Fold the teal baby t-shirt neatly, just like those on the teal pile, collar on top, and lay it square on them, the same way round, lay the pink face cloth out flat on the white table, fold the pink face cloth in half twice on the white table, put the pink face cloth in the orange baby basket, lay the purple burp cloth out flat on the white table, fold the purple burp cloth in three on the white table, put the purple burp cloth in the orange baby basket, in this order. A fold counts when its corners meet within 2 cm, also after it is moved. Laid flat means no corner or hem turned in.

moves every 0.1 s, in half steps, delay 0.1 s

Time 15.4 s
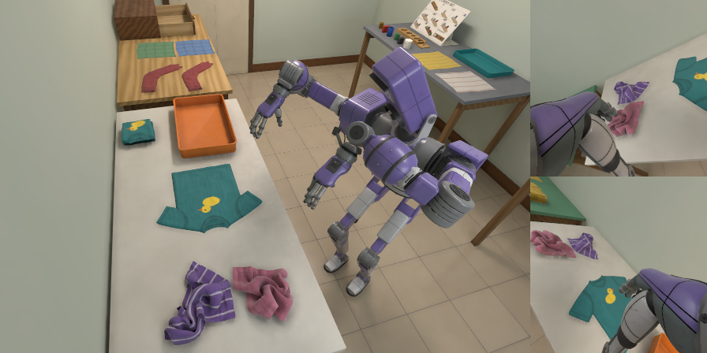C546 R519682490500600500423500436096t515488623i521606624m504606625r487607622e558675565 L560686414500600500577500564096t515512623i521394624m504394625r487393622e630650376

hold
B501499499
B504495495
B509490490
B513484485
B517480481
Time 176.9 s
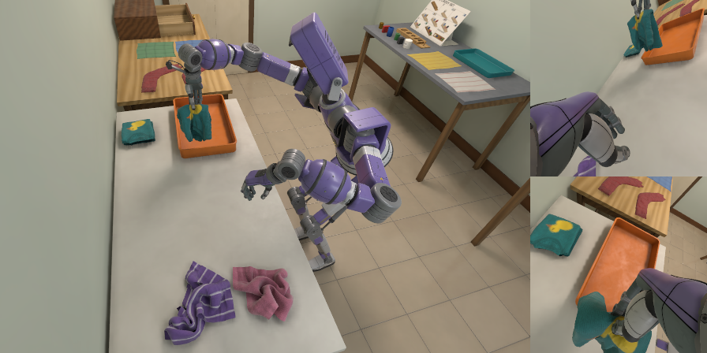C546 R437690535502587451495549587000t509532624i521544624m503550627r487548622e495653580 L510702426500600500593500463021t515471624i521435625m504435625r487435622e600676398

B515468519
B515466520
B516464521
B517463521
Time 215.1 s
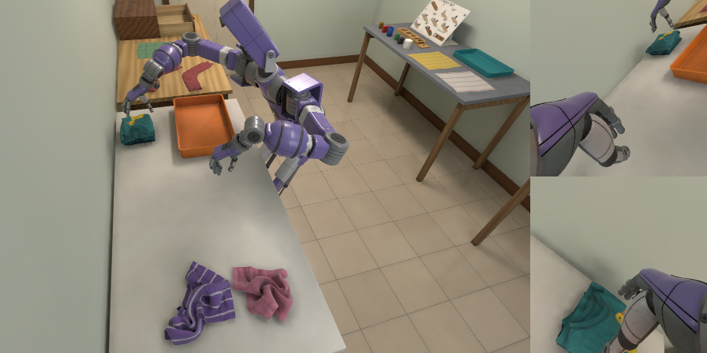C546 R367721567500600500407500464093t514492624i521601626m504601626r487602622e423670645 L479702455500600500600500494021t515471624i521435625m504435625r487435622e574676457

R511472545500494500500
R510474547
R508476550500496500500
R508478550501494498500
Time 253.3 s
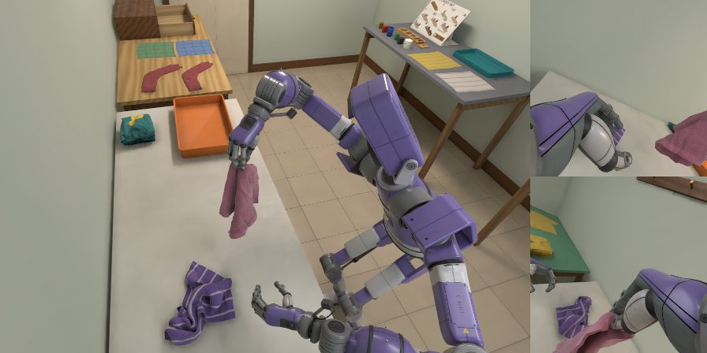C546 R497655411486597480443475422000t513537625i522551626m507553626r488547622e543648502 L519715348471533590595500530044t515483624i521423625m504423625r487423622e628691293

R493500503502522497500 L500496522503492499500m500498500
R495498504502522497500 L499494523503490499500
R494498506504522498500e493498488 L501492524503492502500
R492500505504524498500 L501492527503492502500
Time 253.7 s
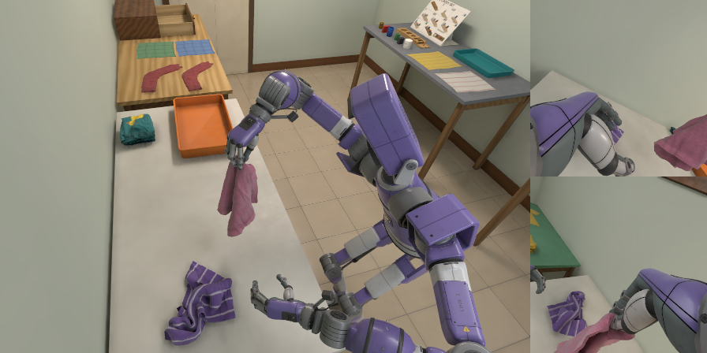C546 R496655412485597484432478431000t513537625i522551626m507553626r488547622e542647500 L519714352466532589593499536057t515489624i521417625m504417625r487417622e626687292

R492502502502524497500 L502496523503492502500
R493500503502522497500 L501496517502490501500
R495500504504522498500e494496484 L502498518503490499500
R493500503504524498500 L500496522503490499500
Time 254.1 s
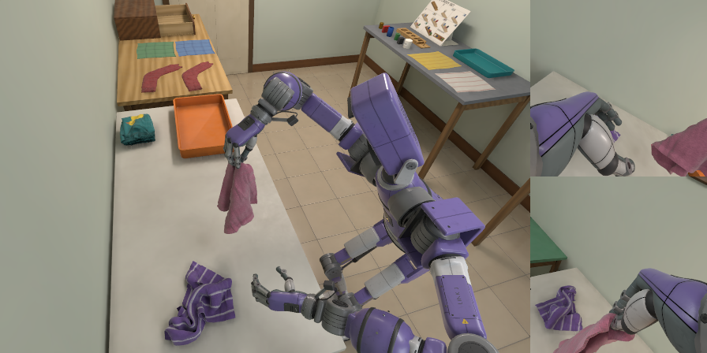C546 R494655413484598488420480443000t513537625i522551626m507553626r488547622e541646497 L519713357460529587591500541057t515489624i521417625m504417625r487417622e622677292

R493500503502524497500 L500498522502492501500
R492498505502522497500 L500496522502492501500
R492500505502522497500 L502496523502492501500
R492500505501524496500 L499494523503490502500
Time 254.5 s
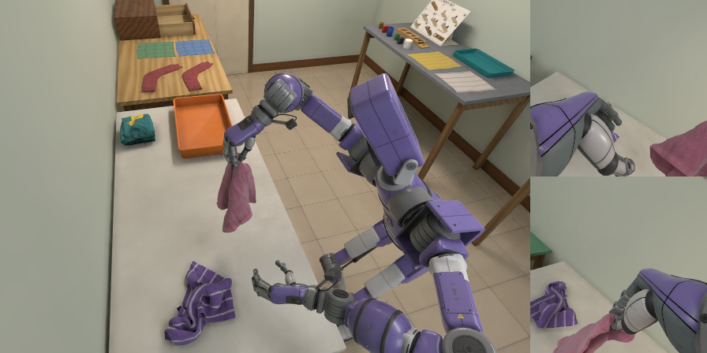C546 R493655414485599493412483456000t512537625i522550626m507553626r488547622e540644494 L519712361455527585588500547057t515489624i521417625m504417625r487417622e618672293

R493500503501524496500 L499496523503492502500
R493500503502522497500 L500496522502492501500
R492500505502522497500 L502496523502492501500
R492500505502522497500 L501494524503490502500
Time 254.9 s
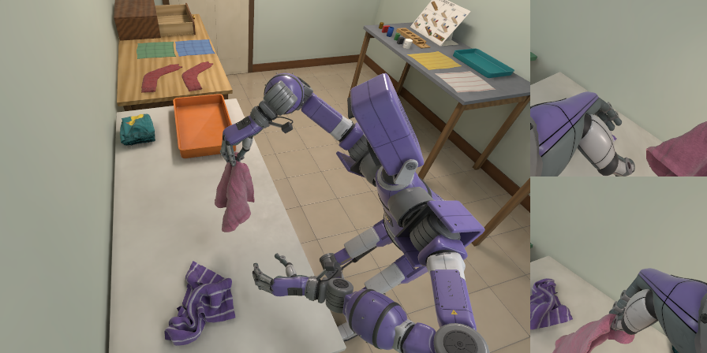C546 R492655415487599496405486471000t512537625i522550626m507553626r488547622e540642490 L519711366449525582585500553057t515489624i521417625m504417625r487417622e613670294

R492500505501522496500 L500496522503490502500e469488511
R493500503501524496500 L500494522503492502500e468490513
R492500505501524496500 L499494523502492501500e468494513
R493500503502522497500 L501496524502492501500
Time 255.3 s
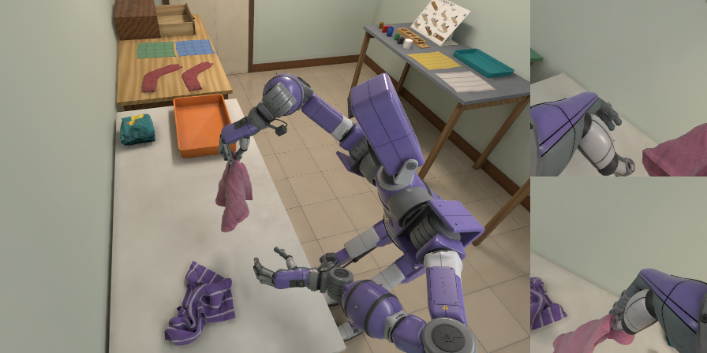C546 R490655416490599498401489488000t511537625i522550626m508553627r488547622e539640486 L518709370443522579581500558057t515489624i521417625m504417625r487417622e607668296

R492498505501522496500 L501496524503490502500
R492500505501524496500 L500496522503490502500
R492500505499524497500 L500496522502492501500
R492500505499522497500i497479490 L501494524501492503500
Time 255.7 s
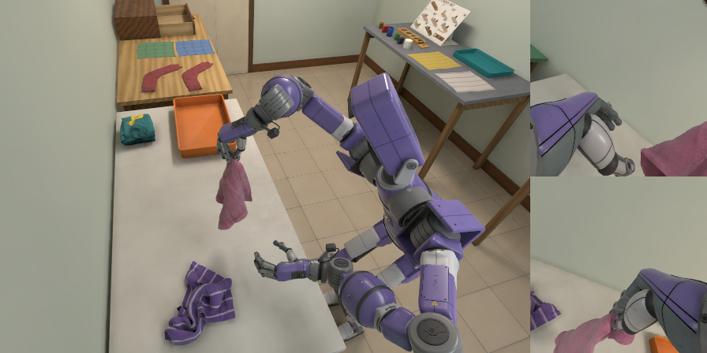C546 R489655417493600500400493504000t511537625i522550626m508553627r488547622e539638482 L518709375438520575577500564057t515489624i521417625m504417625r487417622e601669298

R492500505501522496500 L501494524503492502500
R492500505501520496500 L500496522503492502500
R494500501499518497500 L500496514502492501500
R496500502499514497500 L501496513502494501500
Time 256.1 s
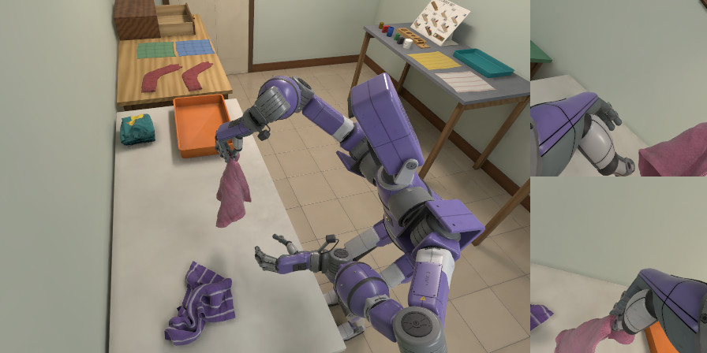C546 R487655418495600501402495520000t510537625i521549625m508553627r488547622e539637478 L518708379433518572573500568057t515489624i521417625m504417625r487417622e594669301

R497500501500510500500 L501498510
R499500502500504500500
R500500500
L500500500
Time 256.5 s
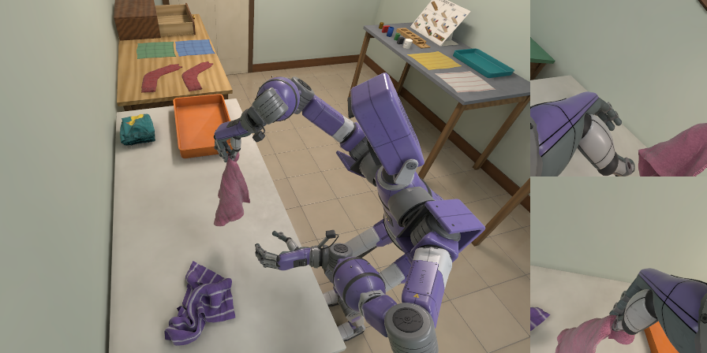C546 R487655418496600501404496527000t510537625i521549625m508553627r488547622e538636476 L518707381431518570571500570057t515489624i521417625m504417625r487417622e591670303

hold
hold
hold
hold
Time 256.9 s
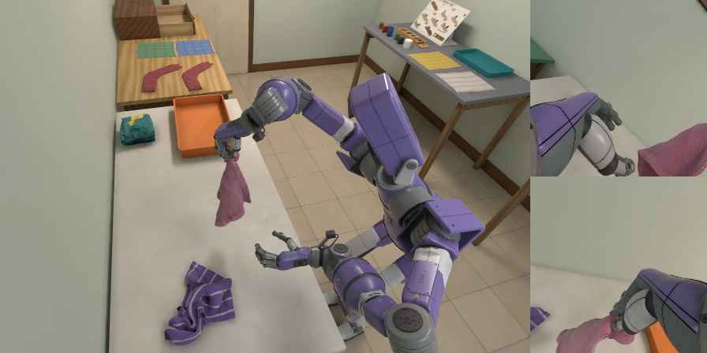C546 R487655418496600501404496527000t510537625i521549625m508553627r488547622e538636476 L518707381431518570571500570057t515489624i521417625m504417625r487417622e591670303

hold
hold
hold
hold
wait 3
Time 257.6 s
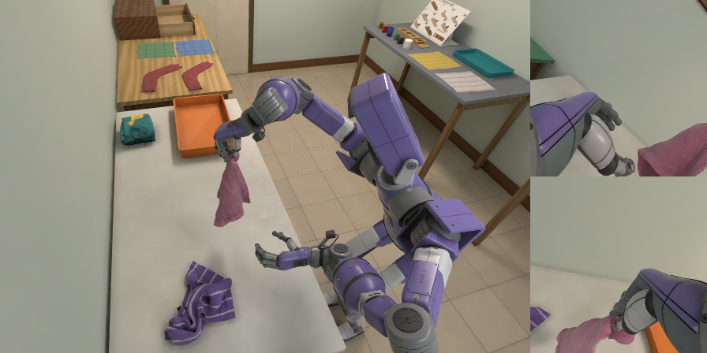C546 R487655418496600501404496527000t510537625i521549625m508553627r488547622e538636476 L518707381431518570571500570057t515489624i521417625m504417625r487417622e591670303

hold
hold
hold
hold
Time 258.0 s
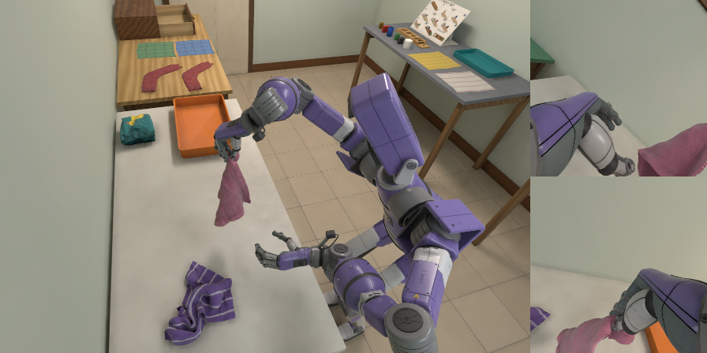C546 R487655418496600501404496527000t510537625i521549625m508553627r488547622e538636476 L518707381431518570571500570057t515489624i521417625m504417625r487417622e591670303

hold
hold
hold
hold
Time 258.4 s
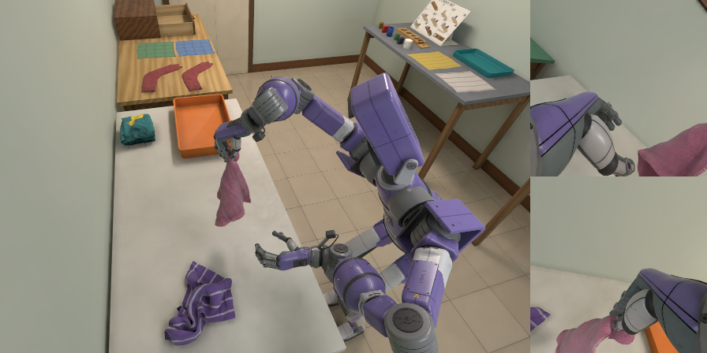C546 R487655418496600501404496527000t510537625i521549625m508553627r488547622e538636476 L518707381431518570571500570057t515489624i521417625m504417625r487417622e591670303

hold
hold
hold
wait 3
R501500496 B499498500
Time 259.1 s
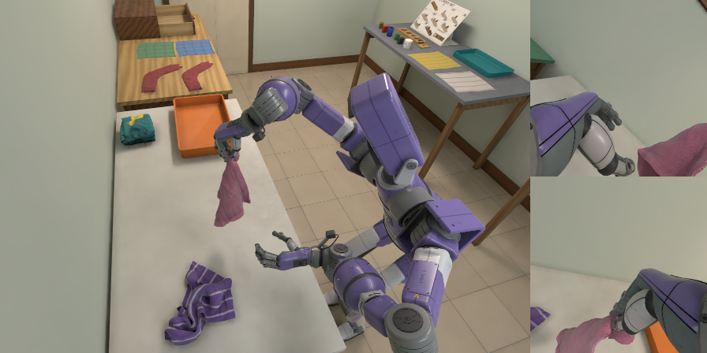C546 R487655418496600501404496527000t510537625i521549625m508553627r488547622e538636476 L518707381431518570571500570057t515489624i521417625m504417625r487417622e591670303

R501500491 B499496500
R500500488 B499494500
R500500486 B498492500
R499500480 B497491500
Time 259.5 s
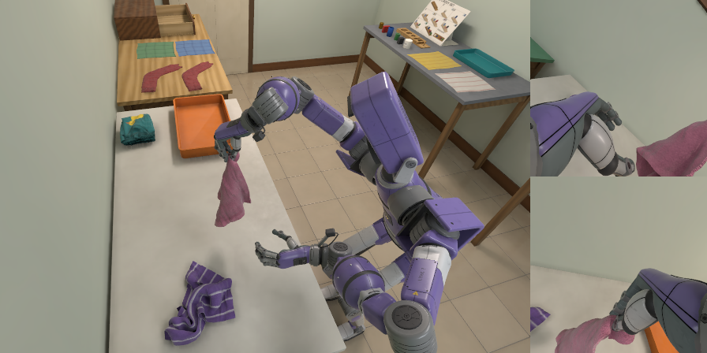C546 R487655418496600501404496527000t510537625i521549625m508553627r488547622e538636476 L518707383431518570571500570057t515489624i521417625m504417625r487417622e591670305

R501500477 B497489500
R502498475 B497487500
R501500472 B497486500
R499500473 L499500502 B496486500
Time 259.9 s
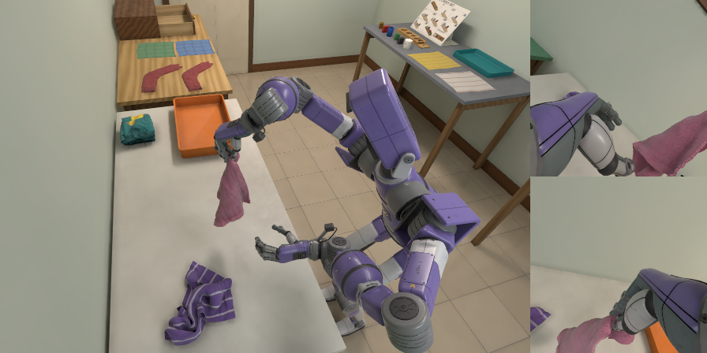C546 R487655418496600501404496527000t510537625i521549625m508553627r488547622e537636476 L518707388431518570571500570057t515489624i521417625m504417625r487417622e591670309

R500500467 B496485500
R502500468 B496484501
R502500468 B496484501
R500500467 B495484500
